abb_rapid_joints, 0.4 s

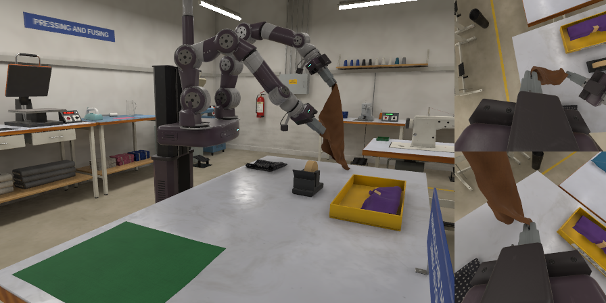R joints -11 -10 68 83 130 18 -161, 532 -41 1046, 69 38 -62, 63 -74 24, 2. L joints -14 8 11 90 -7 34 -19, 559 80 1231, 61 -8 -79, -51 -80 -31, 2. Torso joints 740. Base. Camera 594 -1331 1195, -33 93 -19, 94 33 0
T_ROB_R: MoveAbsJ [-11.2,-9.5,67.7,83.2,129.9,18.5,-160.6], vmax, fine, tool0;
T_ROB_R: g_MoveTo 1.8;
T_ROB_L: MoveAbsJ [-14.1,7.6,10.8,89.9,-7.2,34.0,-19.1], vmax, fine, tool0;
T_ROB_L: g_MoveTo 1.7;
Set_torso [740.2];
Set_base [0.0,0.0,0.0];

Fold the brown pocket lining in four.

T_ROB_R: MoveAbsJ [-9.6,-3.9,41.1,102.7,102.6,12.3,-147.1], vmax, fine, tool0;
T_ROB_R: g_MoveTo 0.0;
T_ROB_L: MoveAbsJ [-11.4,1.2,14.0,95.1,1.8,32.5,-39.2], vmax, fine, tool0;
T_ROB_L: g_MoveTo 0.3;
Set_torso [735.8];
